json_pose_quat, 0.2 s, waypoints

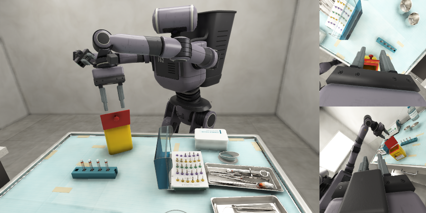R 557 -100 344, -2 100 -2, 78 0 -62, 30. L 628 331 231, 11 31 -94, 95 -32 0, 42. Camera 820 861 435, -53 -76 -37, -80 60 -7
{"right": {"position": [0.557, -0.100, 0.344], "rotation": [0.632, -0.642, -0.317, -0.297], "gripper": 0.030}, "left": {"position": [0.628, 0.331, 0.231], "rotation": [0.096, -0.800, -0.576, -0.136], "gripper": 0.042}}

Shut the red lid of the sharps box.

{"left": {"position": [0.629, 0.334, 0.218]}}
